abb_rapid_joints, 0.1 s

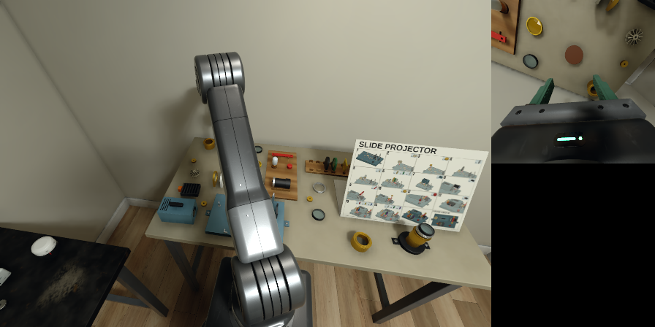R joints -26 61 48 -1 72 -5, 700 235 154, 0 -2 -100, -51 86 -2, 77. Torso joints 526. Base. Camera -87 15 751, 70 12 -70, 17 -99 0
MoveAbsJ [-25.9,60.9,47.7,-1.0,71.7,-4.7], vmax, fine, tool0;
g_MoveTo 77.0;
Set_torso [526.3];
Set_base [0.0,0.0,0.0];

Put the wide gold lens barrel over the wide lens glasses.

MoveAbsJ [-28.4,66.8,36.0,-0.4,77.4,-5.0], vmax, fine, tool0;
Set_base [0.0,-0.1,0.0];
